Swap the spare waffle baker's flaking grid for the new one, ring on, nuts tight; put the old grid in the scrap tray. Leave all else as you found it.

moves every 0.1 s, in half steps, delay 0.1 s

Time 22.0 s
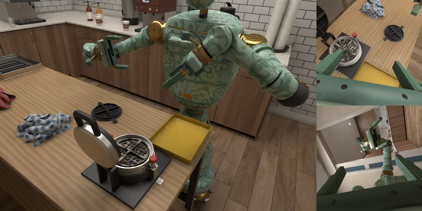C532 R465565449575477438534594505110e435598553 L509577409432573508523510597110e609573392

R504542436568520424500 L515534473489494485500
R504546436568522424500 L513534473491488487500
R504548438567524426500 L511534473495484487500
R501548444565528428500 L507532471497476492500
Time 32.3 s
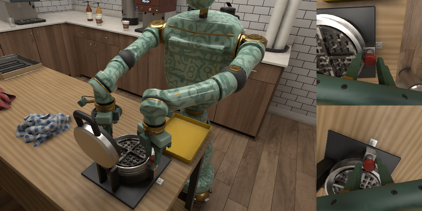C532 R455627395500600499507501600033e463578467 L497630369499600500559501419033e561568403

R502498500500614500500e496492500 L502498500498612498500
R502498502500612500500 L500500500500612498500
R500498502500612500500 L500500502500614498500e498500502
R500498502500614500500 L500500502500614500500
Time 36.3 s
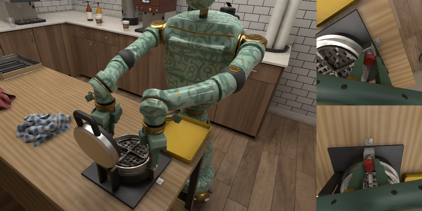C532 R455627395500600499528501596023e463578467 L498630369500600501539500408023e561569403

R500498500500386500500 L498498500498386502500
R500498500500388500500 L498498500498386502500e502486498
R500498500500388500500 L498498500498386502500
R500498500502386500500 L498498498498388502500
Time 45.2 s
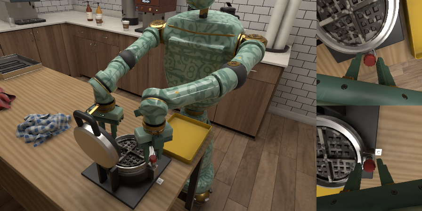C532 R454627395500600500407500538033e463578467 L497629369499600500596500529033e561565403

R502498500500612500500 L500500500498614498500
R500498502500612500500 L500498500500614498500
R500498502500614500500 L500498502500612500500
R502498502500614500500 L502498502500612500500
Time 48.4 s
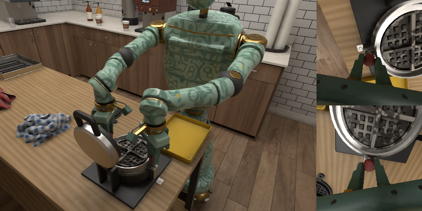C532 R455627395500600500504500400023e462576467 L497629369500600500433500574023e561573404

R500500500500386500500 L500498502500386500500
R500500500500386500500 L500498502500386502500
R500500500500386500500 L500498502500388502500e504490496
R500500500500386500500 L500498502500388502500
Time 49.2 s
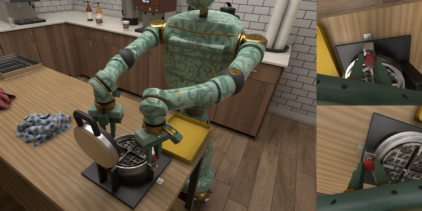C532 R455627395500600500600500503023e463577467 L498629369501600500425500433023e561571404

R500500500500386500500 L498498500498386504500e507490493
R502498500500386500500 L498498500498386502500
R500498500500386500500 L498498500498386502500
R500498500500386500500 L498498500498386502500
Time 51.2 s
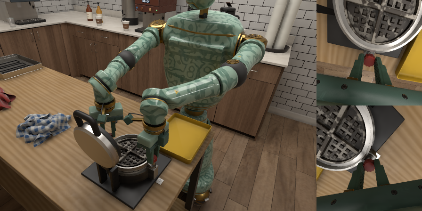C532 R455627395500600500405500468023e464579467 L498629369500600501553500585023e561563403

R500498500500544500500 L500498500498544500500
R500500502500574500500 L500498500498574500500
R500500502500600500500 L500498500498598500500
R500500502500612500500e494494501 L500498500500612500500
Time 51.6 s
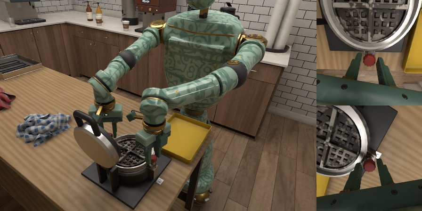C532 R455627395500600500400500508033e464579467 L497629369500600500582500557033e561565403

R500498500500612500500 L500500500500614500500
R500498500500614500500 L500500500500612500500
R502498502500614500500 L502500502500612498500
R502498502500612502500 L502500502500614498500
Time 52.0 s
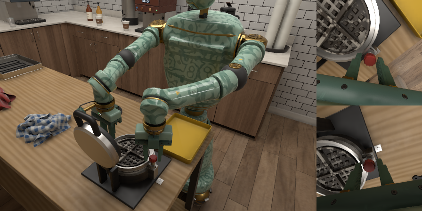C532 R454627395501600500431501572033e463578467 L497629369499600500599501489033e562567403

R500500502500612500500 L500498502498614498500e500502500
R502500500500614500500 L500498502498614500500
R500498502500614500500 L500498500500612500500
R500498502500614500500 L500498500500612498500
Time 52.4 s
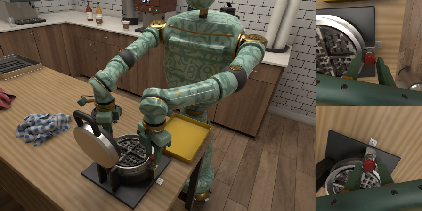C532 R455627395500600499517501599033e463578467 L497629369499600500549500413033e562569403

R500500502500614500500 L500500502500614498500
R502500500500612500500e500490498 L502500502498614498500
R502498500500612500500 L502500500498612500500
R500496502500614500500 L502498500500612500500
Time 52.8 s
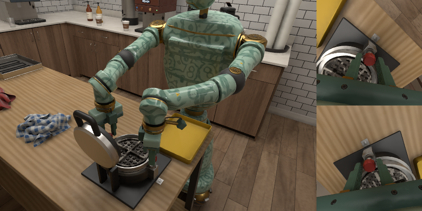C532 R455627395500600499584500554033e462577467 L497629369500600500469499405033e562570404

R500498502500614500500 L500500502500614498500
R500498500500612500500 L500498502498614498500e498500500
R502498500500614500500 L500498500498614500500
R502498502500614500500 L502498500500612500500
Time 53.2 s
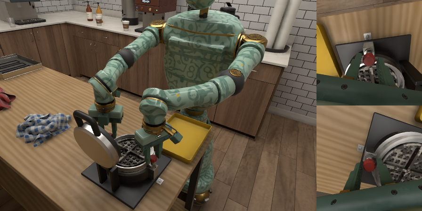C532 R454627395500600500597500474033e463576467 L497629369500600500409500459033e561571404

R502500502500614500500 L502500500500612498500
R500500502498612500500 L500500502500614498500
R500498500498612500500 L500498500500614500500
R500498502500614500500e494492501 L500498502500614500500
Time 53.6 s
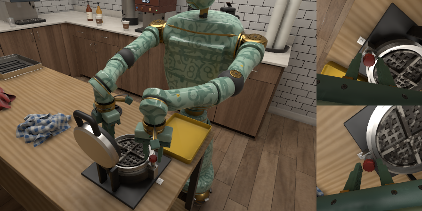C532 R455627395500600500555500416033e462576467 L498629369500600500405500530033e561573404

R502498502500614500500 L500498500498614500500
R500498500500614500500 L500500502498614500500e502502496
R500500500500604500500 L500500502500604500500
R502498500500566500500 L502498500500566498500
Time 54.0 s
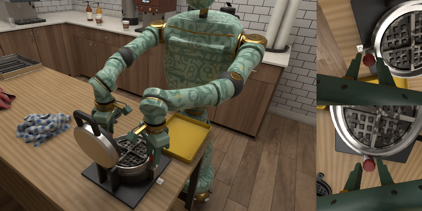C532 R454627395500600500465500406033e462575467 L497629369499600499467500594033e561574404

R502498502498526500500
L500498500500504500500
hold
hold
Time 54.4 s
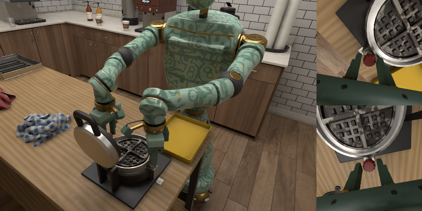C532 R454627395500600499447499415033e461575468 L497629369500600500487500599033e561574405

R502498500500480500467 L500498502500480500467
R500498500500456500500 L500498502500456502500
R500498502500426500500 L502498500500426502500
R500498500500402500500 L502498500500402500500
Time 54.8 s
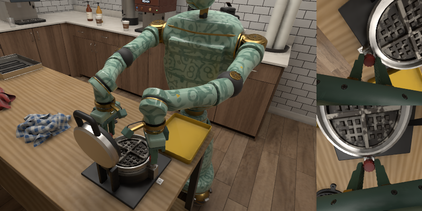C532 R455627395500600499466499406023e461576468 L497629369499600500466500594023e561574404

R500498500500388500500 L502498502500388500500
R500498500500386500500 L500498502500386502500e502490496
R500498500500386500500 L500498502500386502500
R500498500500386500500 L500498502500386502500
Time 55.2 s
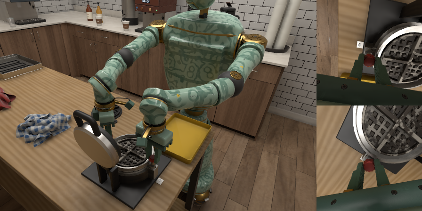C532 R455627395501600499535499406023e462576468 L497629369500600500413500550023e561573404

R500498500500386500500 L500498502500388502500
R500498500500386500500 L500498502500388502500
R500498500500386500500 L500498502500386502500
R500498500500386500500 L498498502500386504500
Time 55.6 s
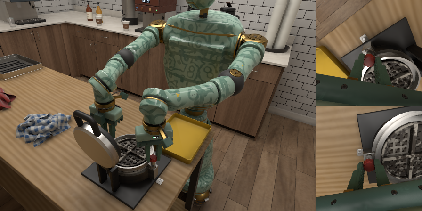C532 R455627395501600500593499463023e462577467 L498629369500600500405500470023e561572404

R500498500500386500500 L498496502500388504500e507488495
R500498500500386500500 L498496502500388504500
R500498500500386500500 L498496502500386502500
R500498500500386500500 L498496502498386502500
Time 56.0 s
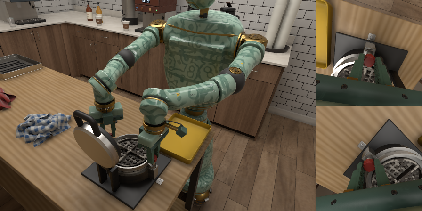C532 R455627395500600500585500553023e463577467 L498629369500600500468500405023e561570404

R500498500500388500500 L498496500498386502500
R502498500500388500500 L498496500498386502500
R502496500500386500500e494498501 L498498500500386504500e503488494
R500496500500386500500 L498498500500388504500
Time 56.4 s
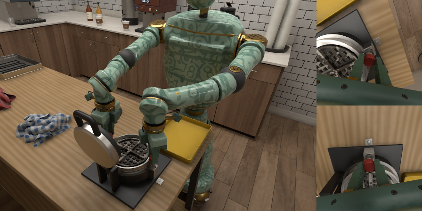C532 R455627395500600500529500596023e463578467 L498629369501600500540500408023e561569404

R500498500500386500500 L498496500500388504500
R500500500500386500500 L498496498500386502500
R502498500500388500500 L498496498500386502500
R500496502500388498500 L498494498498386502500
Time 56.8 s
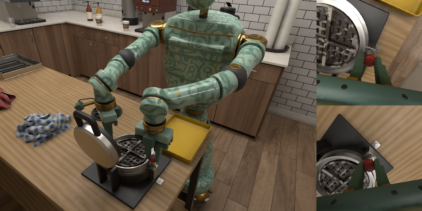C532 R455626395500600500439500579023e463578467 L498628370500600501597500477023e561566403

R500496500500386498500 L500494498498388502500e504484496
R500496500500386500500 L500494498498388502500
R500496500498386500500 L500494498500386502500
R500496502500394500500 L500494500500394502500
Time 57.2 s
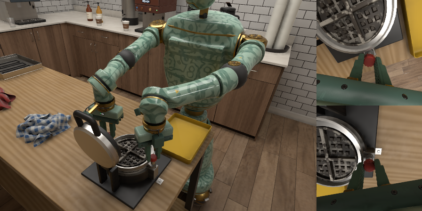C532 R455626395500600500400500509023e463578467 L497628369500600500582500557023e561564403

R500496502500434500500 L500496500500432502500
R502496500500476500500
L502498502500496500500
hold
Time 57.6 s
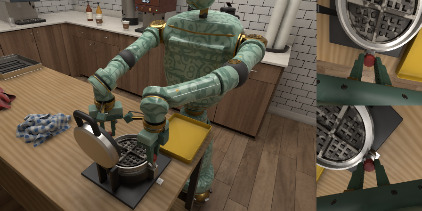C532 R455625395500600500405500469023e464578467 L497627369499600500553500585023e562563403

hold
R500490502 L500484502500520500500
R501480506 L502474504500542500500
R509480515 L511476515498568498500
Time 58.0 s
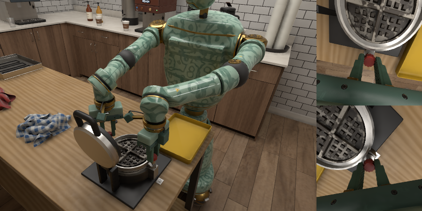C532 R455624395500600500405500469023e463578467 L497625369499600500561501579023e562562402

R519488528500502500500 L517490528500586498500e534492481
R528496541e460530536 L521498534500596498500
R535502552500502498500 L523502536500596498500
R537512556502504498500 L523504536500596498500
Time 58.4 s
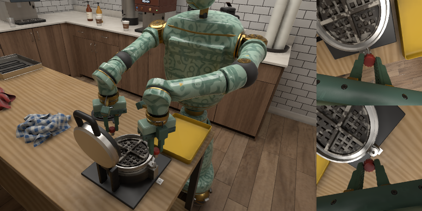C532 R458622400499600499405499470023e458582472 L500624374500600499593501537023e568561399

R535522554 L523506536502596498500
R530532543502502498500 L523508536502598498500
R523538532 L521508536500598498500
R514546521500502498500 L519516534500596498500
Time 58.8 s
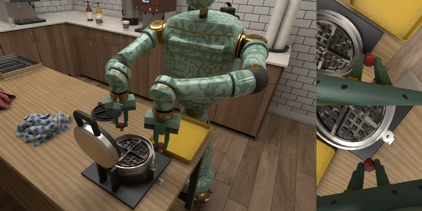C532 R465627411500600499404500472023e451590481 L505625382499600500591500458023e578566395

R507552511 L517528528500596498500
R502548504 L512550519500592498500
R502540502 L507568511500586498500
R502530500 L504570504500568498500
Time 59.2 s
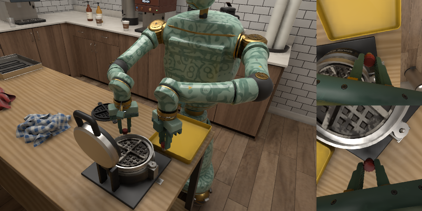C532 R467637413501600500404501472023e452595483 L508631387500600500550500414023e580572395

R500522500 L502558502500546500500
R500516500 L502540502498524500500
R502510502 L502522500
R502504502 L500508500
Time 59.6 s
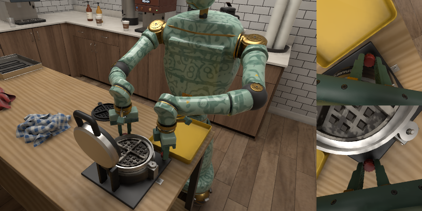C532 R466643413501600500404500473023e454598484 L509644388501600499515499401023e580581397

hold
hold
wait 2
R500500500500502500510 L500502500500500500510
hold
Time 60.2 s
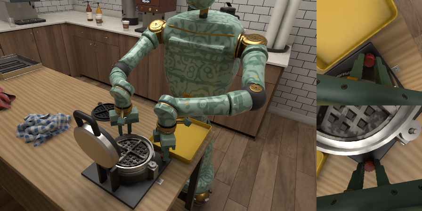C532 R467643413501600499404500473025e454599484 L509645388500600499515499401023e580581398

hold
hold
R502488502 L502482502500504500500
R500470500 L502456500496510498500
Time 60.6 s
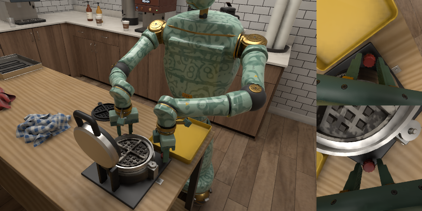C532 R467643413501600500404500473033e454599484 L509645388501600499515499401033e580582398

R498456500494506501500 L500442496489530491500
R496454502486516503500 L503444490480562482500
R492456503478528504500 L501450488474586477500
R488458503470536503500 L497452486470594475500
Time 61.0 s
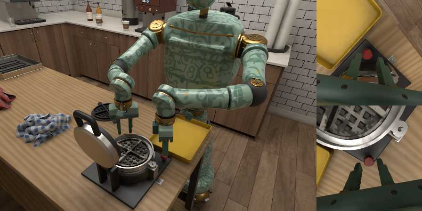C532 R466635413499600494402498479033e451596485 L509635387506599491491491401033e578576397

R488462501463540504500 L494458483468594475500
R486468503463544506500e484522543 L488466479468592475500
R486472503463544504500 L480474476468592473500
R486474503461544504500 L472480473468592473500
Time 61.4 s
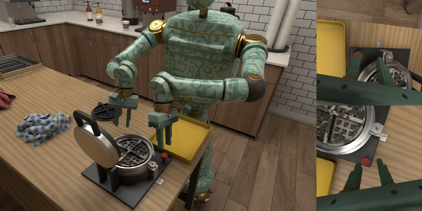C532 R463627414490595471401493509033e445598494 L508627383507593464428479434033e576573397

R485474505463542506500 L464486472468592475500
R485474505465540505500 L459492472470594475500
R487476505469536505500 L460494474472586477500
R489480505474530503500 L468496477476572482500
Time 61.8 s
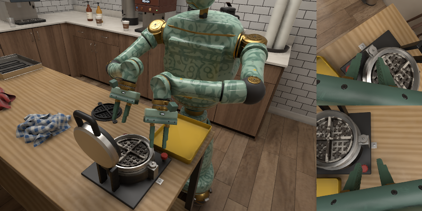C532 R460622414475584452409496540033e444602501 L500623377491582444401489499033e577575397

R492486503482520504500 L479498486485548489500
R496494502492510503500 L490498495494522495500
L498498500498506500500
R500498500500500500500
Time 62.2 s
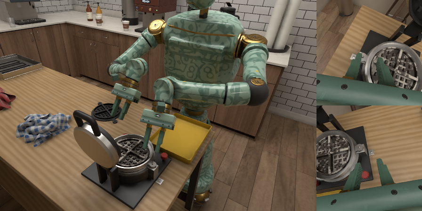C532 R458619415465576446416500555033e444605503 L495623374477577441407500536033e579576396

hold
hold
L500514502500500502479
L500528502
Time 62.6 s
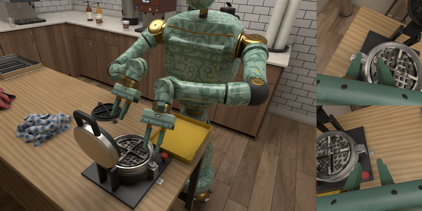C532 R458619415465576446416501555033e444605503 L495624374476577440407500536024e580576396

L500534500
L500532502502500500500
L500524502
L500516500
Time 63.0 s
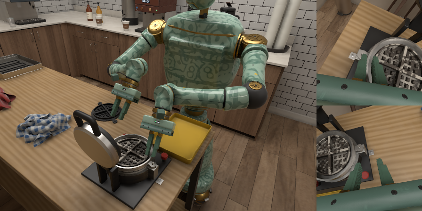C532 R458619415465576446416500555033e444605503 L495630374476577441407499536012e580579397

hold
hold
hold
R502500502500500500485 L502500502500500500488
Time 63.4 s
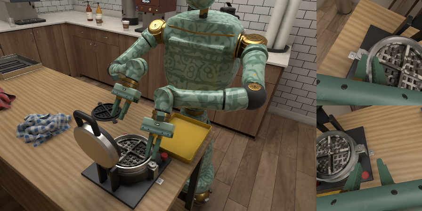C532 R458619415465576446416500554033e444605503 L495632374476577441407499536012e580580397

hold
hold
R500498500 L500498500
L500492500
L500478500
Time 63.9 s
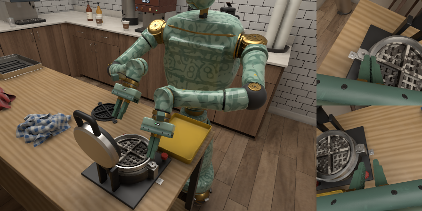C532 R458619415465577446416500555018e444605503 L495632374476577441407499536002e580580397

L504460500
L508444499
L532446485
L565466468e566474478
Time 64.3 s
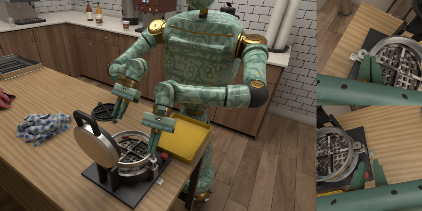C532 R458619415465576446416500554018e444605503 L496623373476577441407499537002e583576395

R507500491 L591482457
R518502476 L599488453
R528506459 L599488451
R537508445 L601488452
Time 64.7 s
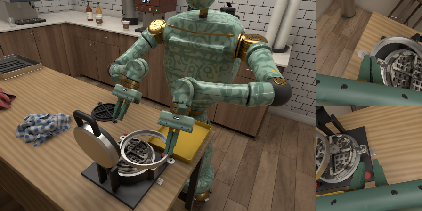C532 R461620411465577446416500555018e447605498 L515619364476577441407499537002e603572392

R544508438 L601488452
R547506434 L599490453
R547506434 L597490453
R544506436 L599488453
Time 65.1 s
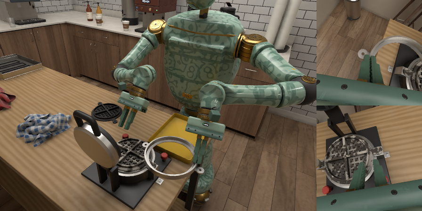C532 R468621399465577446416500555018e454604488 L533617355476577441407499537002e618571393

R540506442 L590490459
R535506451 L576490465500498500500
R523502466 L548492477
R511500485 L521496490
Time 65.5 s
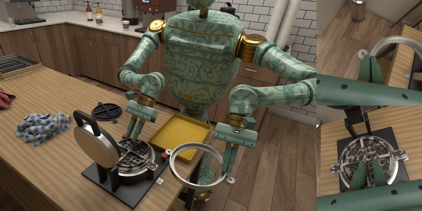C532 R477623386465577446416500555018e464600477 L553615345477577441407500536002e636568399

hold
hold
R500514502500498502500
R500526500
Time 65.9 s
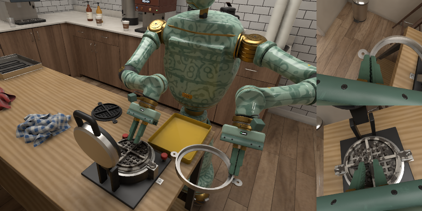C532 R478623385465577446416500555018e464600477 L554615344477577441407500536002e636568399

R498532500
R500530500498498500500
R502524502
R502516502 L500496502500500502500
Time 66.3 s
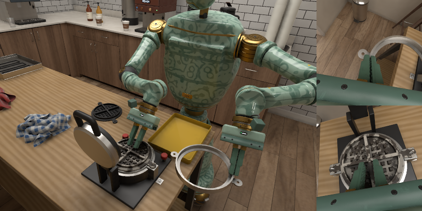C532 R477630384465576445415500553018e464602478 L554615344477577441407500536002e636568399

R500508500
hold
R500498502
hold
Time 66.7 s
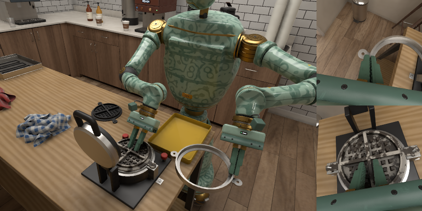C532 R477632384465576445415500553018e464602478 L554615345477577441407499536002e636568399

R500498502500500500482
hold
hold
hold
